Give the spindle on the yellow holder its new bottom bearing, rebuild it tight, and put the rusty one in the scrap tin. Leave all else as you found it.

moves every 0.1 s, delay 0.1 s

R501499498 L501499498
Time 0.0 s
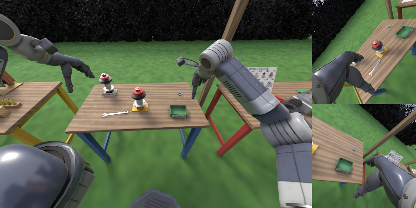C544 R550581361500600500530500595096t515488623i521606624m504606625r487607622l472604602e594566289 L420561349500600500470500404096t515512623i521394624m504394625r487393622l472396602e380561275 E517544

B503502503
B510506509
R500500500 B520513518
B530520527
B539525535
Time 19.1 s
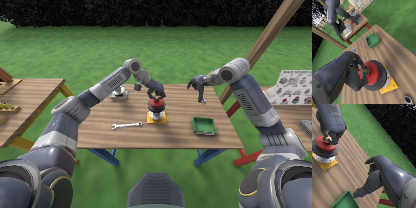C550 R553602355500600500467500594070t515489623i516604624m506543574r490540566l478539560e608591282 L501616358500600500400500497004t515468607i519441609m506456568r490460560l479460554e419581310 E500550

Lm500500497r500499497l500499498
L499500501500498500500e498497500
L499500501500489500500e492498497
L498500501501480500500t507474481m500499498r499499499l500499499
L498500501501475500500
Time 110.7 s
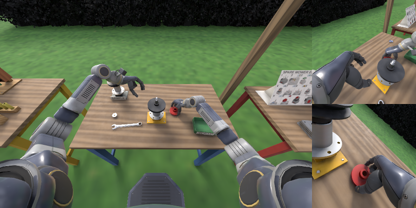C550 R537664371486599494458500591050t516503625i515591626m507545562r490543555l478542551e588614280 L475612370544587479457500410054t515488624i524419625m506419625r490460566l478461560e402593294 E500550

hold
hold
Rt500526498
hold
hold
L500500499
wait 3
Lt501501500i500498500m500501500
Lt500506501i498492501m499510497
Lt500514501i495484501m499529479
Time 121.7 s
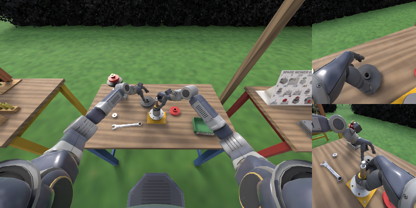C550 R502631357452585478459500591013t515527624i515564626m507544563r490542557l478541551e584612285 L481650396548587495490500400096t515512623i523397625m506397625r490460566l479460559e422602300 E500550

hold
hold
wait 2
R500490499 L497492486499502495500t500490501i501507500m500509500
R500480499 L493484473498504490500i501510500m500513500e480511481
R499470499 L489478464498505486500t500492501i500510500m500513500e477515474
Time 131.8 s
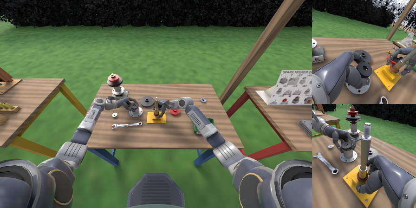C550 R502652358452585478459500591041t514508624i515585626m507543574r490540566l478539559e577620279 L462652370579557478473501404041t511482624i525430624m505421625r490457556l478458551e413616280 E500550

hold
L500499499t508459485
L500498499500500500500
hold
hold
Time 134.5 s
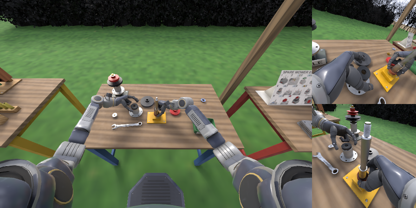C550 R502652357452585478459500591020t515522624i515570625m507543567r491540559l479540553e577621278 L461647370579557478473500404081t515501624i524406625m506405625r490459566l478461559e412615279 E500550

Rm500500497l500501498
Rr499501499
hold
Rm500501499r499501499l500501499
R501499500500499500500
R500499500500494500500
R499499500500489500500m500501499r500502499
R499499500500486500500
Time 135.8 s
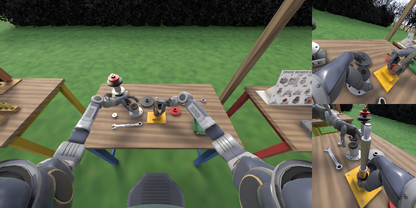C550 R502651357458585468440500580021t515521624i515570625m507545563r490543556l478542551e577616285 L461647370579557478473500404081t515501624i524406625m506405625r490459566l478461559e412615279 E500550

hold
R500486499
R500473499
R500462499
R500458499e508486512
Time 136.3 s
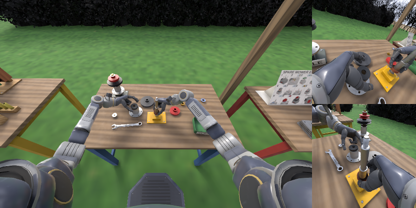C550 R501646357458585468441500580021t515521624i515570625m507545563r490543556l478542551e578615286 L461647370579557478473500404081t515501624i524406625m506405625r490459566l478461559e412615279 E500550

R500456499e508484513
R500456499e506484514 L500499499
R500455498e505483514
R500455498e504482514
R500456499e503480515
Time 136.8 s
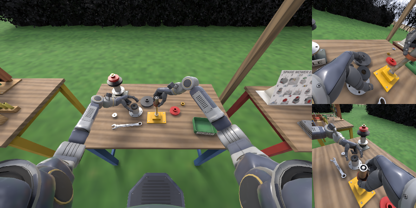C550 R502622357458585469441500581021t515521624i515570625m507545563r490543556l478542551e581607293 L461647370579557478473500404081t515501624i524406625m506405625r490459566l478461559e411615279 E500550

R502458498500500501500e504481513
R511463492500502501500
R523472485500504500500
R535488479500505500500
R543503475500507500500
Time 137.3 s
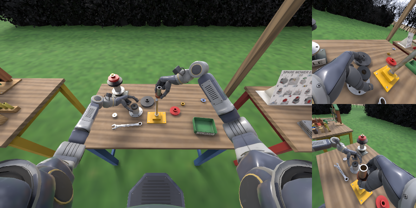C550 R506602354456585470443500582021t515521624i515570625m507545563r490543556l478542551e586599296 L461647370579557478473500404081t515501624i524406625m506405625r490459566l478461559e412615279 E500550

R545511473500508500500e521522461
R543515473500507500500e517522458
R539524476499507500500
R533533479499507500500
R524541484
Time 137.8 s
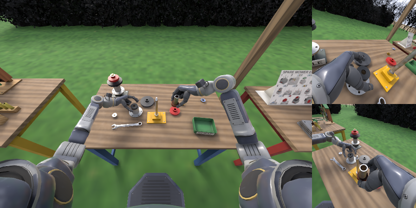C550 R528609342452585477456499590021t515521624i515570625m507545563r490543556l478542551e595612275 L461647370579557478473500404081t515501624i524406625m506405625r490459566l478461559e411615279 E500550

R516546489
R509549494e483519471
R504551497e482516476
R502551499e481514480
R501550499e481512483
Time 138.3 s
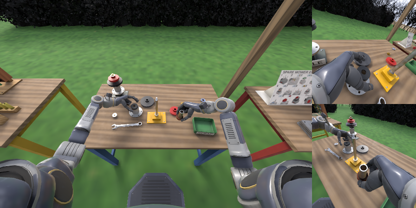C550 R536634337451584478458500591021t515521624i515570625m507545563r490543556l478542551e586625256 L461647370579557478473500404081t515501624i524406625m506405625r490459566l478461559e411615279 E500550

R500548499e482510486
R500545499e485508490
R500535499e490505494
R501524499e494502496
R500516499e497501498
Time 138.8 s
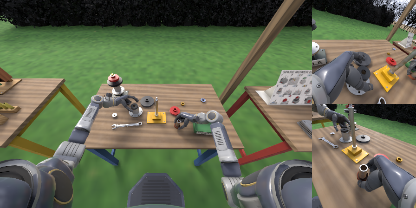C550 R537659337451585478458500591021t515521624i515570625m507545563r490543556l478542551e577630249 L461647370579557478473500404081t515501624i524406625m506405625r490459566l478461559e411615279 E500550

R500511499e498501499
R500505499e499500500
Re501499500
hold
hold
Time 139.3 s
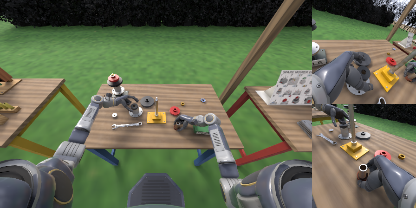C550 R537665337452585478458500591021t515521624i515570625m507545563r490543556l478542551e576630248 L461647370579558478473500404081t515501624i524406625m506405625r490459566l478461559e412615280 E500550

Rt501514497i502486497
Rt499500500i500499500
Rt500499500i500501500
Rt500498500i500503500
Rt500497500i500503500
Rt500493500i500508500m500499503r500499502l500499501
R500500499t500484500i500515500m500499506r500497503l500498505
Rt499482499r500499505l500499504
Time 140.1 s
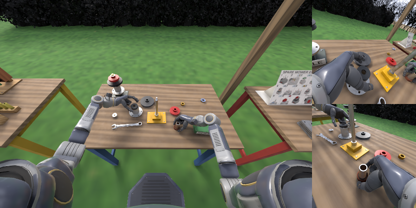C550 R537665337452585478458500591030t516515625i515577626m507544564r490542557l478541551e576630248 L461647370579557478473500404081t515501624i524406625m506405625r490459566l478461559e412615280 E500550

Rt499485498i500509499m500500506r500499503l501498504
Rt499493499m500500506r500501504l501499504
Rt500502501i500501500r500500504l501499504
Rt500506501l500501503
R500492499r500500502l500500502
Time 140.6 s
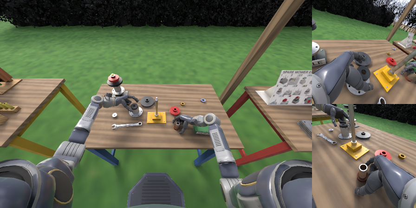C550 R537665337452585478458500591051t515500624i515589625m507544573r490541563l479539558e576630248 L461647370579557478473500404081t515501624i524406625m506405625r490459566l478461559e411615280 E500550

R500479499t500505500r500500502
R501467500t500502500r500499501
R503460501r500499501
R510463507500503500500
R520472517500509500500
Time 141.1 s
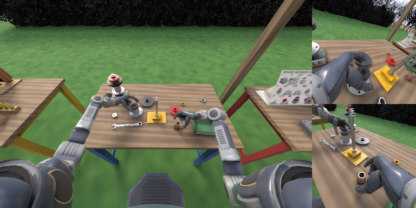C550 R538650337452585478459500591046t515506624i515589626m507544574r490540566l478539560e579629251 L461647370579557478473500404081t515501624i524406625m506405625r490459566l478461559e412615280 E500550

R529483526500513500500e519490513
R535492531500515500500e518489513
R537496534500516501500
R537498534501516501500
R537498533501516500500
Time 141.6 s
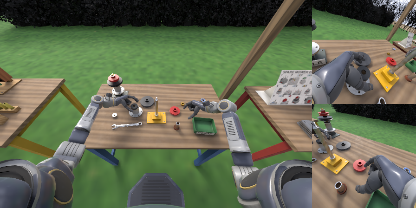C550 R555644354447584491484500599046t515506624i515589626m507544574r490540566l478539560e588624258 L461647370579558478473500404081t515501624i524406625m506405625r490459566l478461559e411615279 E500550

R538498533500516499500
R537497534500516499500
R537497534501516500500
R537497533501516500500e510486518
R536497533500516499500e510484520
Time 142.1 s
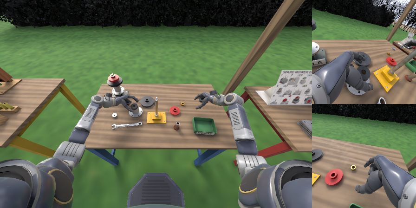C550 R575643373447584507513500599046t515506624i515589626m507544574r490540566l478539560e593618267 L461647370579558478473500404081t515501624i524406625m506405625r490459566l478461559e411615279 E500550

R536498533500517499500e507483522
R536498533501517500500
R534500531501517500500
R530504528500517499500
R524512522500513499500
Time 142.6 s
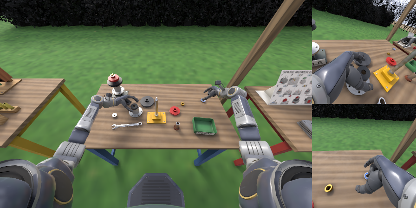C550 R595642392451584523543501590046t515506624i515589626m507544574r490540566l478539560e596609278 L461647370579558478473500404081t515501624i524406625m506405625r490459566l478461559e411615279 E500550

R518523516500507499500
R511530509
R504528503
R500520499
R499509498
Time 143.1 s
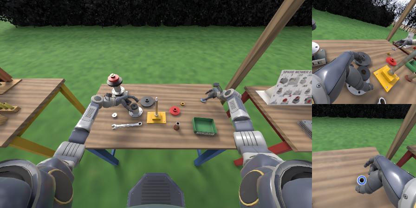C550 R602655399454585527551501586046t515506624i515589626m507544574r490540566l478539560e593605286 L461647370579558478473500404081t515501624i524406625m506405625r490459566l478461559e411615279 E500550

hold
hold
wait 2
R500508499t500508500i500492500
R501517499t500512500i500489500
R500518499t500511500i500489500
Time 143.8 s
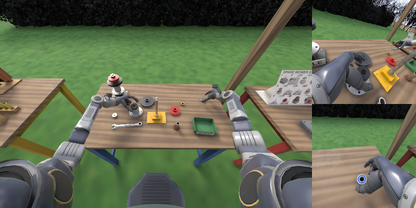C550 R602658399455585527551500586043t515507624i515587626m507544574r490540566l478539560e592605287 L461647370579557478473500404081t515501624i524406625m506405625r490459566l478461559e411615279 E500550

R499514499t500510500i500488500
R499508499t500509500i500488500
Rt500496500i500487500
Rt500499500i500496500
Rt500510498i501491497m500500499r500500499l501501499
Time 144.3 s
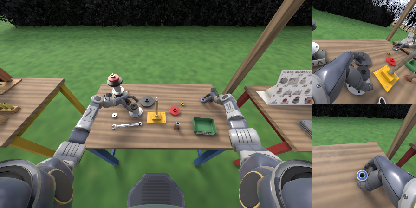C550 R602664399454585527551500586023t515519625i515570626m507544574r490540566l478539560e589605289 L461647370579558478473500404081t515501624i524406625m506405625r490459566l478461559e411615279 E500550

Rt501523495i502486495m500500497r500500497l501500497
Rt502528493i503480493l501500497
Rt502525494m500500497r500500497l501500497
Rt502526493i503476492m500500497r500500497l501500497
Rm500500497
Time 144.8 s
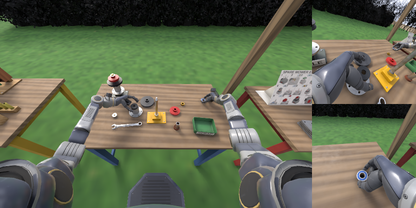C550 R602665399455585527551500586021t515520624i515569625m507544571r490540563l479539557e589605289 L461647370579557478473500404081t515501624i524406625m506405625r490459566l478461559e411615279 E500550

Rm500500497r500500497l500500498
hold
Rm500500497r500501497l500501498
hold
Rt502525493m500500497l500501498
hold
Rm500501498r499501499l500501499
hold
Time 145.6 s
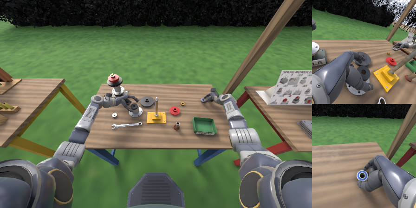C550 R602665399455585527551500586021t515520624i514568625m507544563r490541557l479541552e589605289 L461647370579557478473500404081t515501624i524406625m506405625r490459566l478461559e411615279 E500550

hold
R500498498t501525494r500501499l500501499
hold
hold
R499498499
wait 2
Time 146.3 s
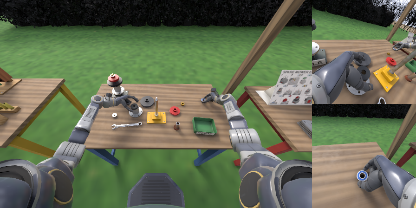C550 R602664399454585527551500586022t514520624i514568625m507545563r490542556l478542551e589605289 L461647370579558478473500404081t515501624i524406625m506405625r490459566l478461559e411615279 E500550

R499485498
R499470498
R494459496e515499488
R487454493500499500500e515499487
R478459490500495500500
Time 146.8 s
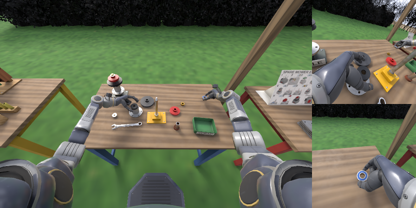C550 R601654398455585527551500586022t514520624i514568625m507545563r490542556l478542551e593606285 L461647370579557478473500404081t515501624i524406625m506405625r490459566l478461559e411615279 E500550

R471466487500490501500
R464472485500486501500
R460474484500484500500
R456475483500483500500
R456476482500484501500e501499499
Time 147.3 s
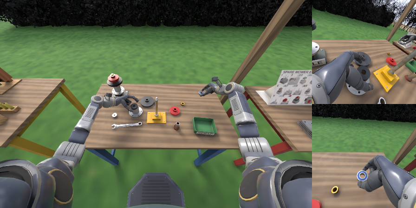C550 R585636392451585518534500594022t514520624i514568625m507545563r490542556l478542551e596607280 L461647370579557478473500404081t515501624i524406625m506405625r490459566l478461559e411615279 E500550

R455477481500485501500t503526493r500501500e501498500
R456477481500485500500e500498503
R455477482500485500500e498497506
R456477482500485500500e498495508
R455477482500485501500e497494510
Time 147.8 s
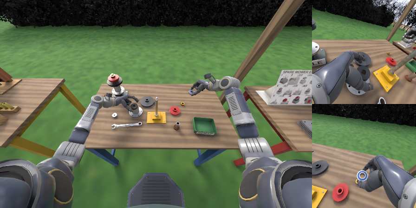C550 R560624382448585504506500600022t514520624i514568625m507545563r490543556l478542551e596607280 L461647370579557478473500404081t515501624i524406625m506405625r490459566l478461559e411615279 E500550

R455477482500485501500
R456477482500485500500
R456477481500485500500
R455478481500485500500
R456480482500485500500e492488518
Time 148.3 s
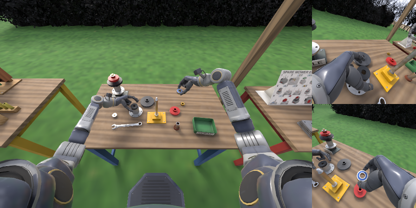C550 R536612372449585489478500598022t514520624i514568625m507545563r490543556l478542551e594604286 L461647370579557478473500404081t515501624i524406625m506405625r490459566l478461559e411615279 E500550

R460483484500487501500e492489517
R465488485500490501500
R469493486
R473497488500498500500
R474501488
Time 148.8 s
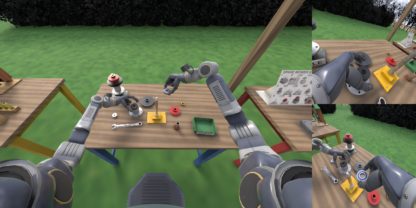C550 R515604363452585479459500591022t514520624i514568625m507545563r490543556l478542551e589600294 L461647370579557478473500404081t515501624i524406625m506405625r490459566l478461559e411615279 E500550

R475504488
R478504489
R482503491
R490502495
R497500498
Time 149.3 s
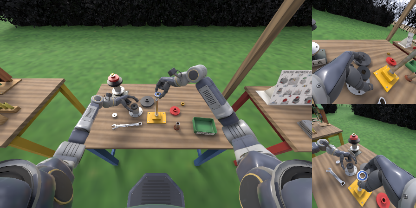C550 R503606358452585478458500591022t514520624i514568625m507545563r490543556l478542551e585602295 L461647370579557478473500404081t515501624i524406625m506405625r490459566l478461559e412615279 E500550

hold
R501499499
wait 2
R501500499
R502500499
Re503497500
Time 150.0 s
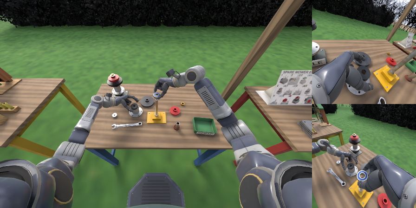C550 R502606358452585478458500591022t514520624i514568625m507545563r490543556l478542551e584602295 L461647370579557478473500404081t515501624i524406625m506405625r490459566l478461559e412615279 E500550

hold
hold
hold
R499505498
R499510498
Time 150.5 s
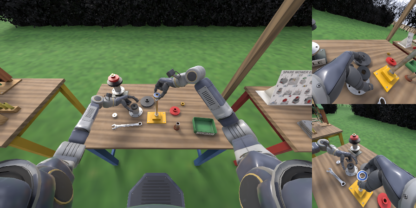C550 R502607358452585478458500591022t514520624i514568625m507545563r490543556l478542551e585602295 L461647370579557478473500404081t515501624i524406625m506405625r490459566l478461559e412615279 E500550

R500512498
R501511499
R501510499
R500509499
R500506499
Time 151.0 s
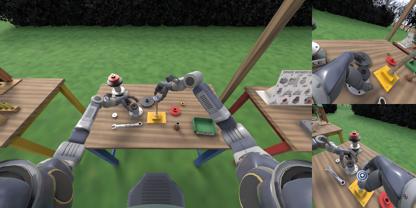C550 R502613358452585478458500591022t514520624i514568625m507545563r490543556l478542551e584605293 L461647370579557478473500404081t515501624i524406625m506405625r490459566l478461559e412615279 E500550

hold
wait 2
R500500499
R500502499
R500504498
R501505498
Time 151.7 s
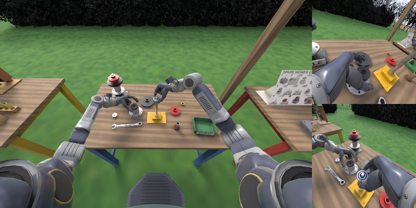C550 R502615358452585478458500591022t514520624i514568625m507545563r490543556l478542551e584607292 L461647370579557478473500404081t515501624i524406625m506405625r490459566l478461559e412615279 E500550

R501505499
R500505499
R500505498
R500505499
R500505499
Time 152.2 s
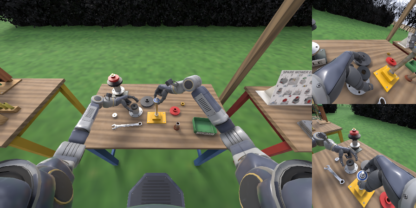C550 R502618358452585478458500591021t514521624i514569625m507545563r490543556l478542551e584608290 L461647370579557478473500404081t515501624i524406625m506405625r490459566l478461559e412615279 E500550

R500504498
R501503498
hold
hold
hold
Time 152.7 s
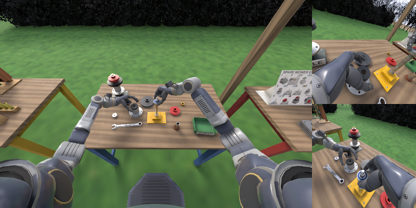C550 R502620358452585478458500591021t514521624i514569625m507545563r490543556l478542551e583609289 L461647370579557478473500404081t515501624i524406625m506405625r490459566l478461559e412615279 E500550

R500509499
R500519499
R501526499e499509491
R501529499e498509490
R500530499e496510490
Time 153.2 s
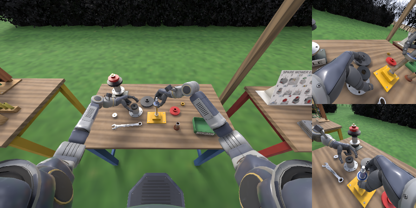C550 R502627358452585478458500591021t514520624i514569625m507545563r490543556l478542551e583612287 L461647370579557478473500404081t515501624i524406625m506405625r490459566l478461559e412615279 E500550

R500531499e495510490
R501531499e495510491
R501529499e495508492
R500526499e496507493
R500521499e496505495
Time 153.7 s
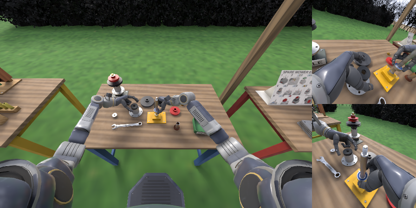C550 R502644358452585478458500591021t514520624i514568625m507545563r490543556l478542551e580617281 L461647370579557478473500404081t515501624i524406625m506405625r490459566l478461559e412615279 E500550

R501515499e497503497
R501510499
R501505499
R500501499
Rt501526493i504477493
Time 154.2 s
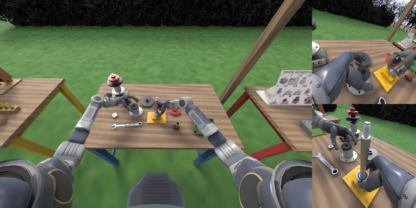C550 R502652358452585478458500591021t515520624i514568625m507545563r490543556l478542551e579619279 L461647370579557478473500404081t515501624i524406625m506405625r490459566l478461559e412615279 E500550

hold
Rt501519495i503482495
Rt500507499i501494499
Rt500499500i499500500
Rt500498500i500502500
Rt500497500i500503500
Rt500496500i500504500
